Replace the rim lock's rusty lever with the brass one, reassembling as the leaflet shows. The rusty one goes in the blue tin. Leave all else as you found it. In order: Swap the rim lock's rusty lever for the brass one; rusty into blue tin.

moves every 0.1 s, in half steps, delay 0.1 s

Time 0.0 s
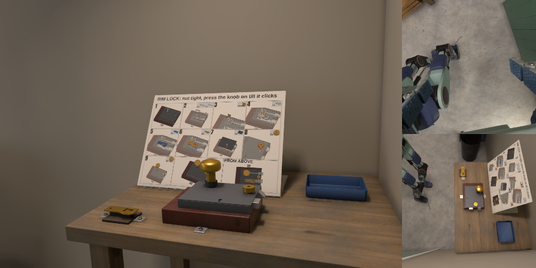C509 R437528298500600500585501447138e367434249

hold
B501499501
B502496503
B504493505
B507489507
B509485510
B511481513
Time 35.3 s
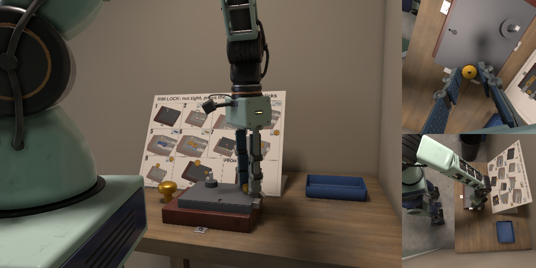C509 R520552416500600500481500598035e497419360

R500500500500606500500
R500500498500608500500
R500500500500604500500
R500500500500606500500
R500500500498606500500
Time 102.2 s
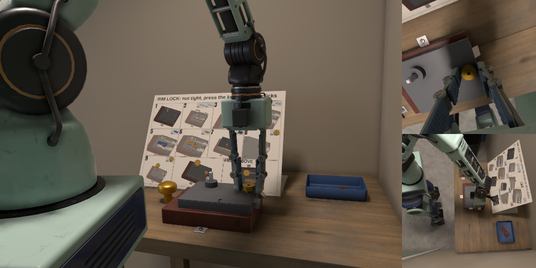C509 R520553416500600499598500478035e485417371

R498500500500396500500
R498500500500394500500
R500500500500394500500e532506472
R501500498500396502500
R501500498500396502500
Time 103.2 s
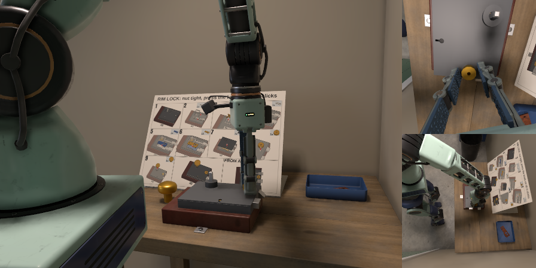C509 R520553416500600500481500598035e499420358

hold
hold
R500500500500500500479
hold
hold
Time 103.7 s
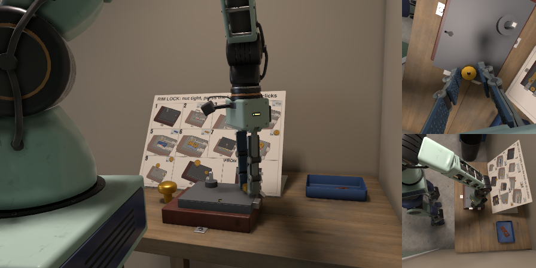C509 R520553416501600500471500596031e500420358

hold
hold
hold
R500500500500508500500
R500500500500546500500
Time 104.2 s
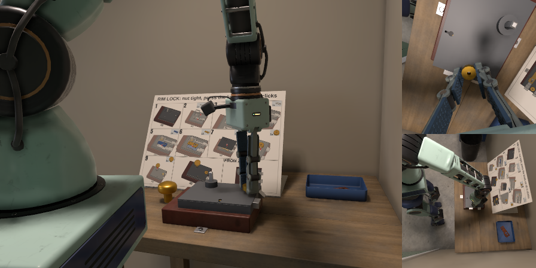C509 R520553416501600500472500596025e499420358

R500500500500586500500
R500500500500602500500
R498500500500604500500
R498500500500604500500
R500500500500606500500
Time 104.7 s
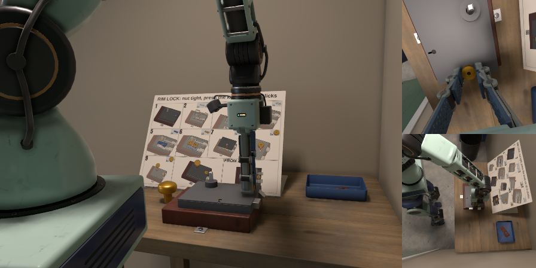C509 R520553416500600500552500585025e493418364

R500500500500606500500
R500500500500606500500
R500500500500604500500
R500500500500606500500
R500500500500606500500
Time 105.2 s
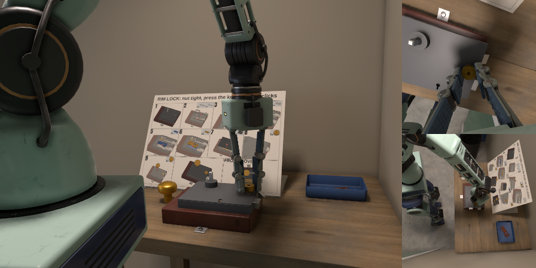C509 R520553416500600500600500501025e486417370

R500500500500604498500
R500500500500604498500
R500500500500606500500
R500500500500604500500
R500500500498604500500
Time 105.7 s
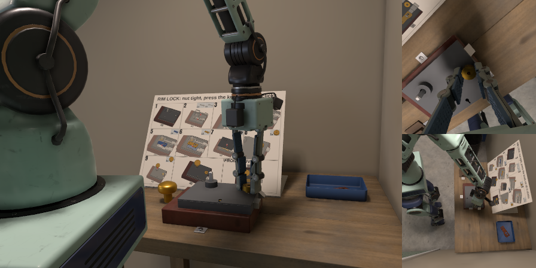C509 R520553416500600500555500416025e480416376

R500500500498606500500
R500500500500604498500
R500500500500608498500
R500500500498606500500e479504517
R500500500498606500500
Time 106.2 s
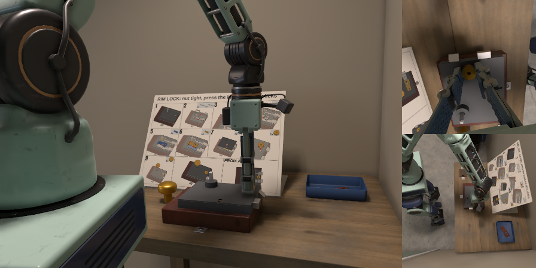C509 R520553416500600500459500409025e474417382

R500500500500608500500
R500500500500608500500
R500500500498606500500
R500500500498606500500
R500500500498598500500
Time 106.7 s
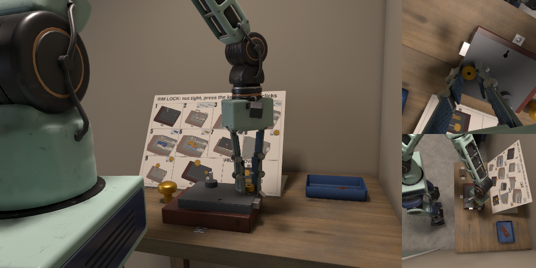C509 R520553416500600501401500486025e467419388

R500500500500560500500
R500500500500522500500
hold
hold
R500500500500500500510
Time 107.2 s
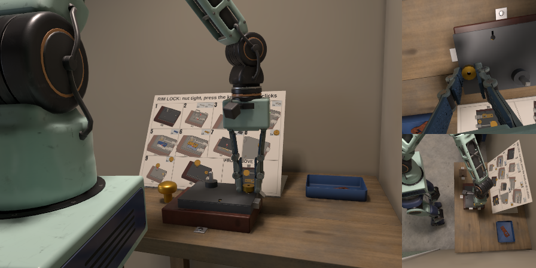C509 R520553416500600501403500524025e465420390

hold
hold
hold
R500500500500492500500
R500500500500454500500
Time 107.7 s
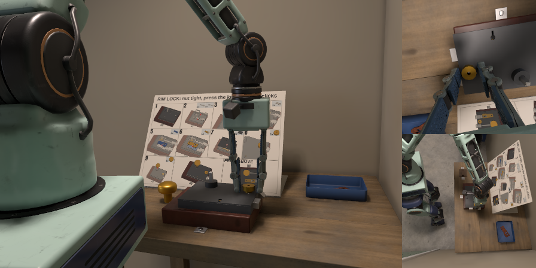C509 R520553416500600501403500523035e465420390

R500500500500414500500
R500500500500398500500
R500500500500394500500
R500498500500396500500
R500500500500396500500
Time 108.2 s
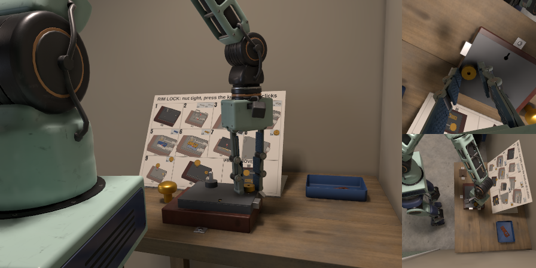C509 R520553416500600500417500444035e471418384

R500500500500394500500
R500500500500394500500
R500500500500394502500
R500500498500394502500
R500500500500394500500
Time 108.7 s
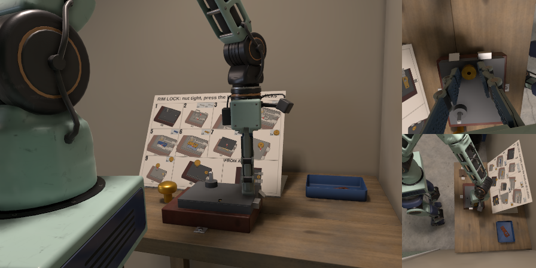C509 R520553416500600500504500400035e477417378

R500500500500396500500e527498477
R500500500500396500500
R502500500500394500500
R500500500500396500500
R500500500500394502500
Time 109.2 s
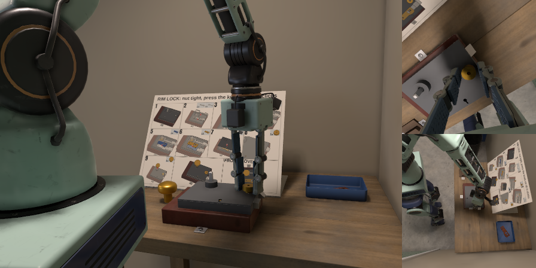C509 R520553416500600500586499449035e484416372

R500500500500394502500
R500500500500394500500
R498500500500394500500
R500500500500394500500
R502500500500394500500
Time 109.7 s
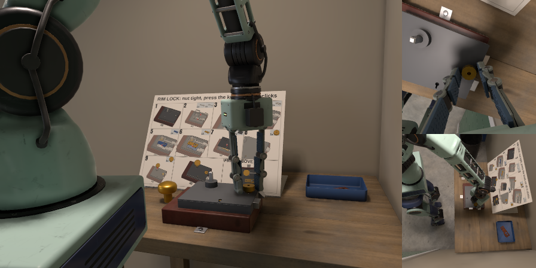C509 R520553416500600500589500546035e490417367

R500500500500396500500
R498500500500396500500
R500500500500396500500
R500502500500394500500
R500502500500402502500
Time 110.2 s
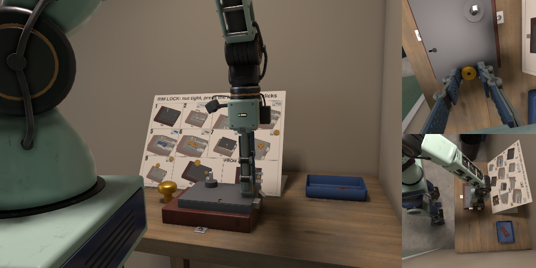C509 R520553416501600500509500600035e497419361

R500500500500438502500
hold
hold
hold
R500500500500500500479
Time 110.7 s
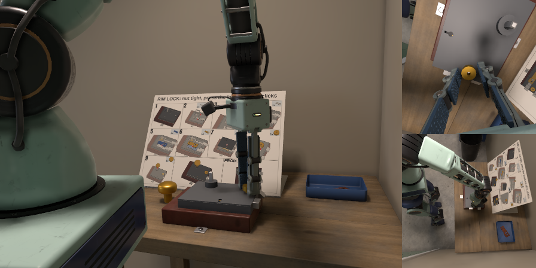C509 R520553416500600500472500596035e499420359

hold
hold
hold
R500500500
hold
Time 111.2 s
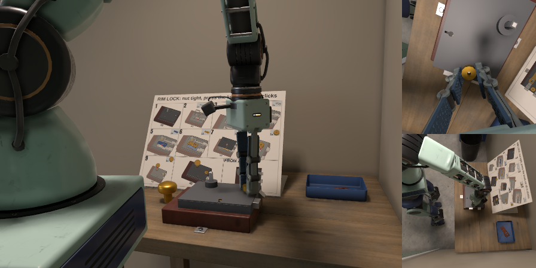C509 R520553416500600500472500596025e499420359

R500500500500524500500e498498500
R500500500500568500500
R500500500500596500500
R500500500500604498500
R500500500500606498500
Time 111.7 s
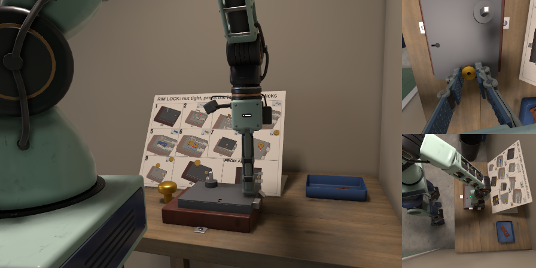C509 R520553416500600500533500594025e495419362

R500500500500606500500
R500500500500604500500
R500500500500606500500
R500500500498608500500
R500500500498606500500
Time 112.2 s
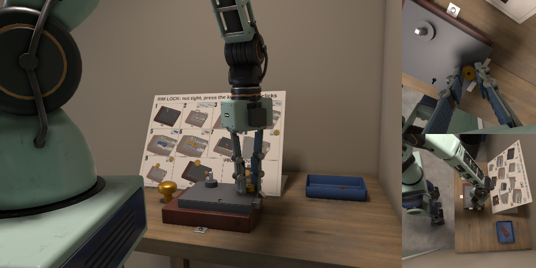C509 R520553416500600500598500522025e488417369

R500500500500606500500
R500500500500606500500
R500500500500604500500
R500500500500606500500
R500500500500606500500
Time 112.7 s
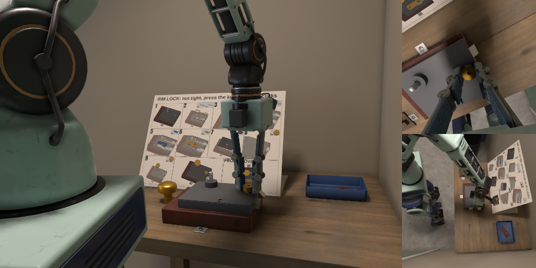C509 R520554416500600500570500429025e481416375

R500500500498606500500
R500500500498606500500
R500500500500604500500e483502514
R500500500500606500500
R500500500500606500500
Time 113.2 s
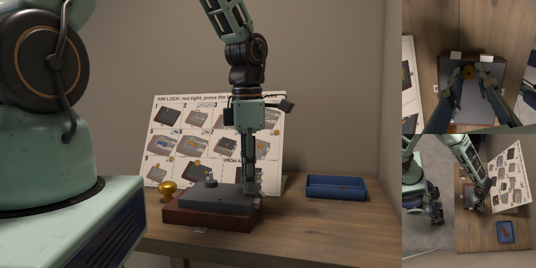C509 R520554416499600500478500402025e476417380

R500500500500606498500
R500500500498606499500
R500500500498606500500
R500500500500606500500
R500500500500606500500
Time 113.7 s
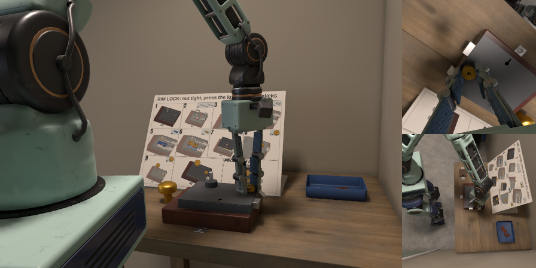C509 R520554416500600501406500466025e469419386

R500500500498606500500
R500498500498582500500
R500498500500538500500
hold
hold
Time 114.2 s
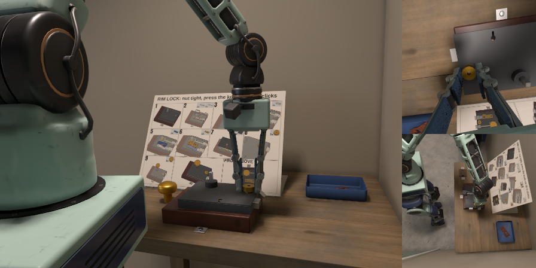C509 R520554416500600501403500523025e465421390

R500498500500500500500
hold
R500498500500500500510
hold
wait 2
R500502500500476500500
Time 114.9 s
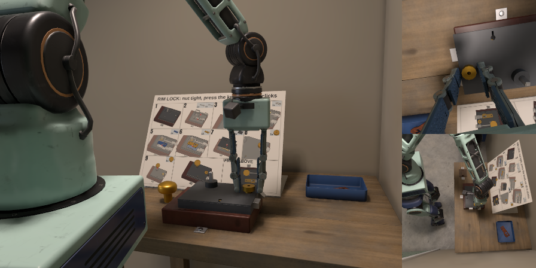C509 R520553416500600501403500524035e465420390

R500502500500432500500
R500500500500404500500
R500500500500396500500
R500500500500394500500
R500500500500396500500
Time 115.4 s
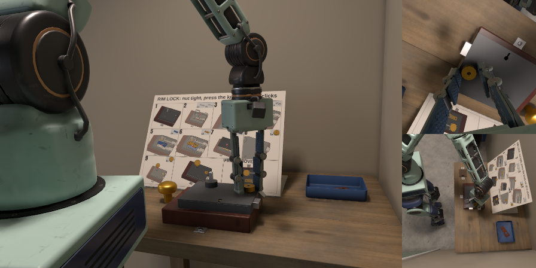C509 R520554416500600500418500443035e470418385

R500500500500396500500
R500500500500394500500
R500500500500394502500
R500500498500396502500e531496474
R500500500500396500500
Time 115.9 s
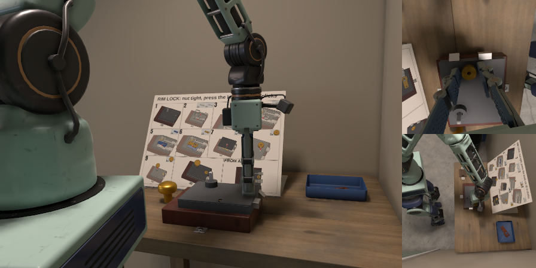C509 R520554416500600500504500400035e477417379

R500500500500396500500
R500500500500396500500
R500500500500394500500
R500500500500396502500
R500500500500394502500
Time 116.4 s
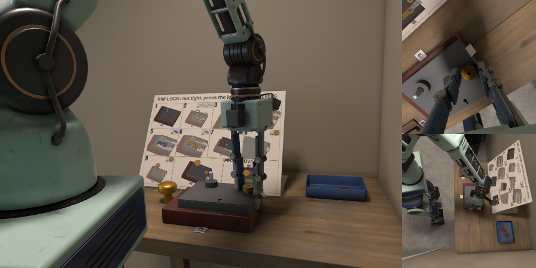C509 R520554416500600500586500449035e483417373

R500500500500394500500
R500500500500396500500
R500500500500396500500
R500500500500392500500
R500500500500394500500
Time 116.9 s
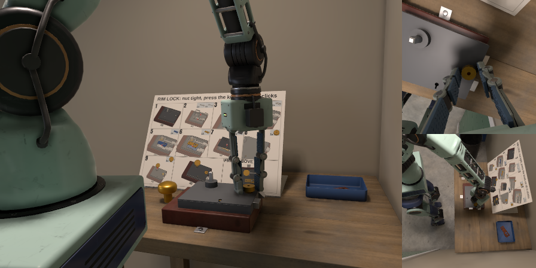C509 R520554416501600500588500547035e489417367

R500500500500396500500
R500500498500394500500
R500500498500394500500e532510472
R500500500500394502500
R500502500500396502500
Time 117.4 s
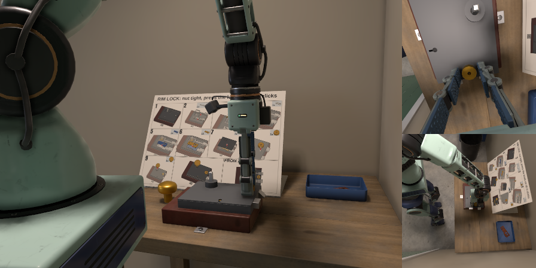C509 R520554416500600500508500600035e497419360

R500500500500420500500
R500500500500462500500
hold
hold
R500500500500502500479
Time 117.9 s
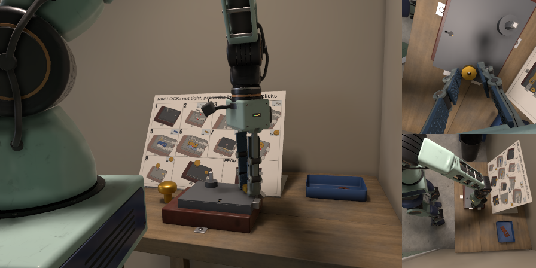C509 R520554416500600500471500596035e500421358

hold
hold
hold
hold
hold
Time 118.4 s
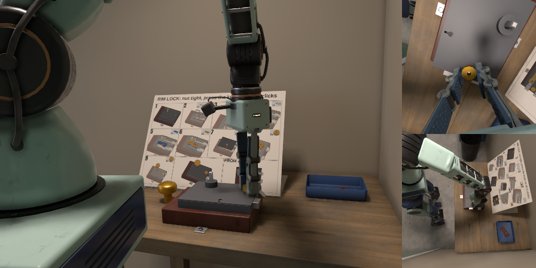C509 R520554416500600500472500596025e500421358

R500500500500506500500
R500500500500544500500
R500500500500584500500
R500500500500604500500
R500500500500608500500
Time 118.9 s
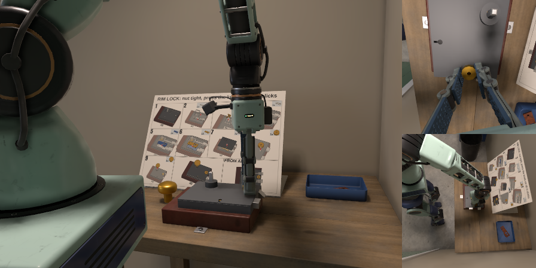C509 R520554416500600500524500597025e496419362

R500500500500606500500
R500500500500606500500
R500500500498604500500
R500500500498606500500
R500500500498606500500
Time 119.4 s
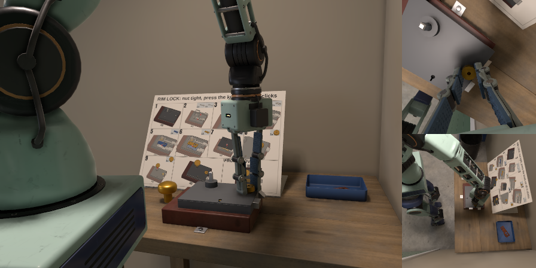C509 R520554416500600500595500532025e489417368

R500500500498606500500
R500500500498604500500
R500500500500608500500
R500500500500606500500
R500500500500604500500
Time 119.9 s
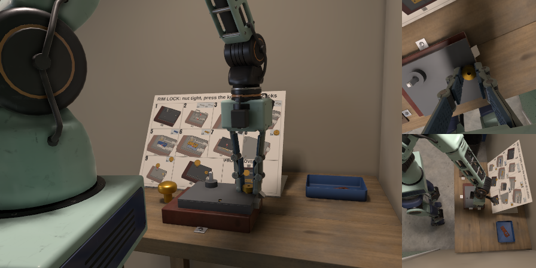C509 R520554416500600500577500436025e482417374

R500500500500604500500
R500500500500604500500
R500500500498606500500
R500500500498606500500
R500500500500606500500e481502517
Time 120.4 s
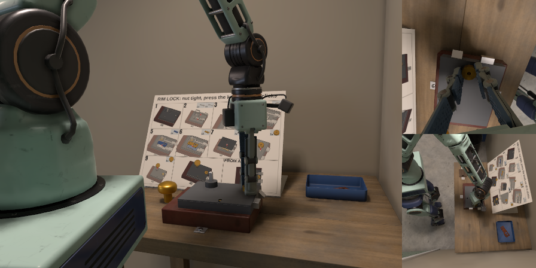C509 R520554416499600500488500401025e476417380

R500500500500606500500
R500500500500604500500
R500500500498606500500
R500500500498606500500
R500500500498604499500
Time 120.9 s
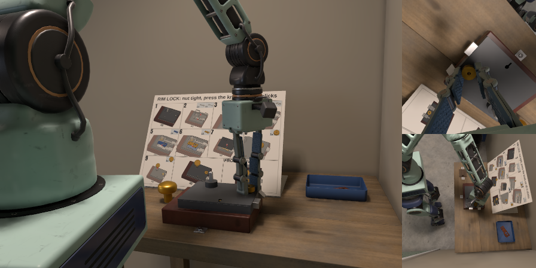C509 R520554416499600501409500458025e470419386

R500500500498604499500
R500498500500598500500
R500498500500562500500
hold
hold
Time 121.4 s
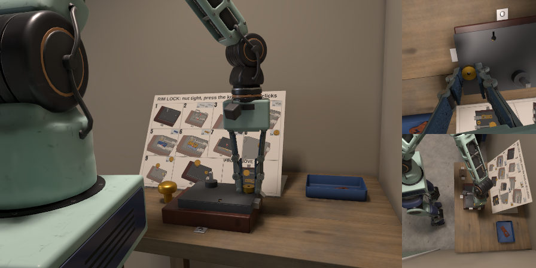C509 R520554416500600501403500523025e465421390

R500498500500500500500
R500498500500500500510
hold
hold
hold
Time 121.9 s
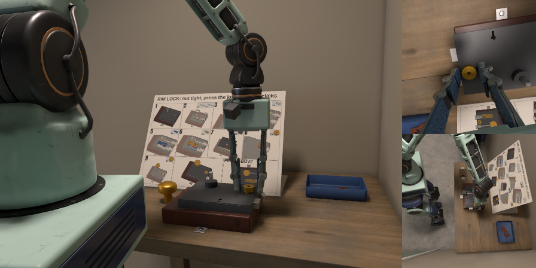C509 R520553416500600501403500523035e465420390

R500502500500494500500
R500502500500456500500
R500500500500414500500
R500500500500396500500
R500500500500394500500
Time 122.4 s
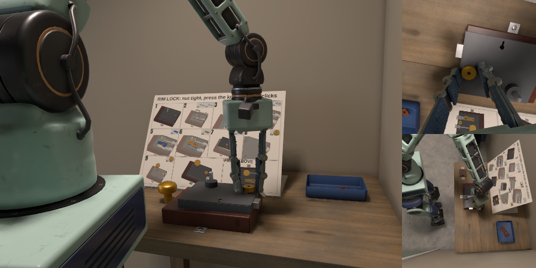C509 R520554416500600500404500471035e468419387

R500500500500394500500
R500500500500394500500
R500500500500396500500
R500500500500394500500
R500500500500394502500e530496472
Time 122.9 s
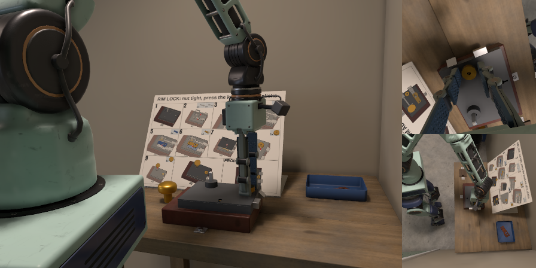C509 R520554416500600500474500403035e475417381

R500500500500396502500
R502498500500396500500
R500500500500394500500
R500500500500396500500
R500500500500394500500
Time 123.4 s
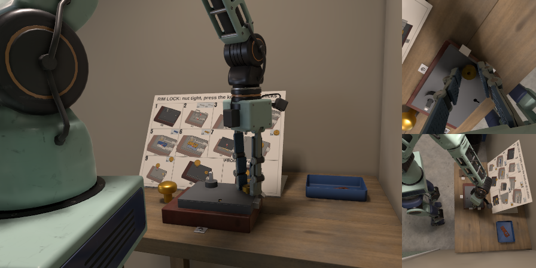C509 R520554416500600500567500426035e481417375

R500500500500394500500
R500500500500396502500
R500500500500396502500
R500500500500394500500
R498500499500394500500
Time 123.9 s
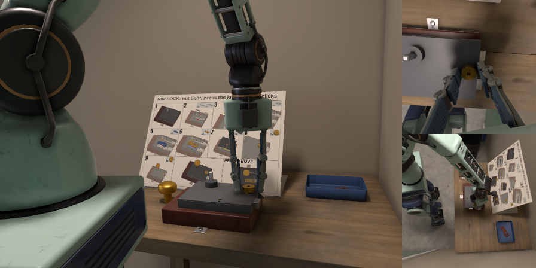C509 R520554416500600500598500517035e488417369

R500500498500394500500
R500502500500396500500
R500502500500396500500
R500500500500396500500
R500500500500396500500e532510472
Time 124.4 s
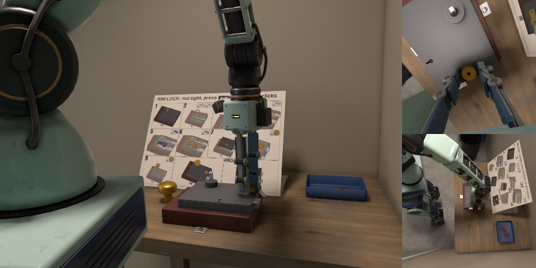C509 R520554416501600500538500592035e494418363

R500500500500394500500
R500500500500404500500
R500500500500438502500
R500500500500478502500
hold
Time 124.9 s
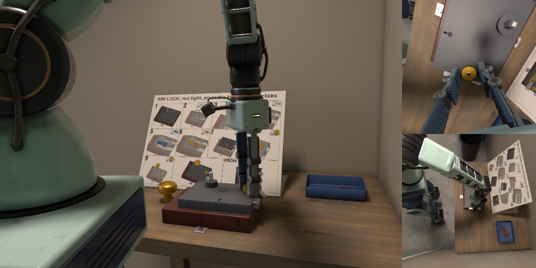C509 R520554416500600500471500596035e500421358

hold
R500500500500502500479
hold
hold
hold
hold
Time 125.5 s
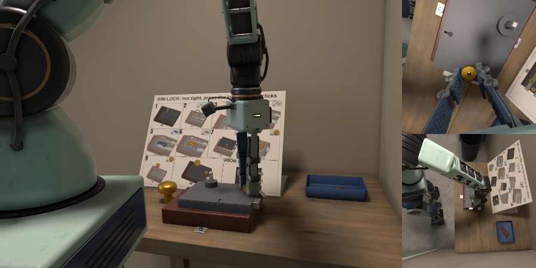C509 R520554416500600500472500596025e500421358

hold
R500500500500508500500
R500500500500546500500
R500500500500586500500
R500500500500604500500
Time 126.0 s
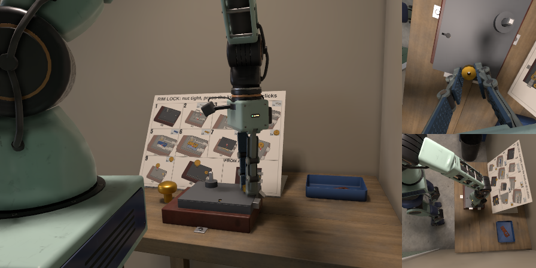C509 R520554416500600500495500600025e498420360

R500500500500608500500
R500500500500608500500
R500500500500610500500
R500500500498610500500
R500500500498606500500
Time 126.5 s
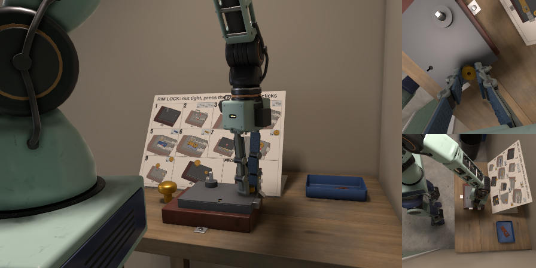C509 R520554416500600500583500555025e490417367

R500500500498608500500
R500500500498610500500
R500500500498608500500
R500500500498608500500
R500500500500608500500
